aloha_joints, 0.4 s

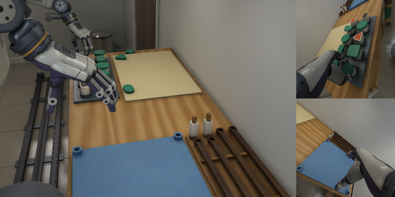R joints 54 116 -37 131 -81 61 -154, 371 -414 273, 0 0 -100, 100 0 0, 96, tips 15 -12 123, 21 106 124, 4 106 125, -13 107 122, -28 104 102. L joints 78 104 -95 121 107 -43 -40, 369 400 66, 0 0 -100, -71 70 0, 37, tips 17 -21 124, 24 -73 125, 6 -73 125, -10 -43 56, -22 -42 51. Torso joints 618. Base. Camera 397 -931 582, 18 84 -51, 98 -21 -1
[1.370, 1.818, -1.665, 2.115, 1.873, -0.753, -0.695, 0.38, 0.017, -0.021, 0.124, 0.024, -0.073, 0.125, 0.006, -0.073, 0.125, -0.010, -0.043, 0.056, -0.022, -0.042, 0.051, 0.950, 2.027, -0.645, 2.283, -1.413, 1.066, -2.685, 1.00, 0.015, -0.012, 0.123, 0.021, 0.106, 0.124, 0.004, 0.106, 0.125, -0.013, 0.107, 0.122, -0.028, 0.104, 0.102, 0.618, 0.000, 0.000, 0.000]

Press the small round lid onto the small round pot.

[1.354, 1.805, -1.690, 2.101, 1.871, -0.718, -0.712, 0.23, 0.021, -0.062, 0.108, 0.021, -0.052, 0.119, 0.006, -0.053, 0.118, -0.011, -0.043, 0.056, -0.022, -0.042, 0.051, 0.944, 2.020, -0.637, 2.282, -1.416, 1.072, -2.679, 1.00, 0.015, -0.012, 0.123, 0.021, 0.106, 0.124, 0.004, 0.106, 0.125, -0.013, 0.107, 0.122, -0.028, 0.104, 0.102, 0.618, 0.000, 0.000, 0.000]
